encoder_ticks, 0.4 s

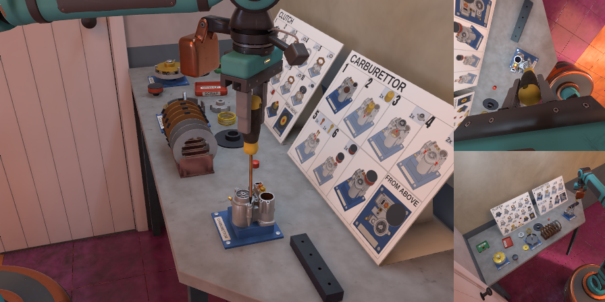R joints 17 8 78 0 94 -150, 704 -199 262, 0 0 -100, -73 -68 0, 33. Camera 527 -830 581, 18 85 -50, 98 -21 0
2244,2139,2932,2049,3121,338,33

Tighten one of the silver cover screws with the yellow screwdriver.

2244,2139,2939,2049,3115,337,23
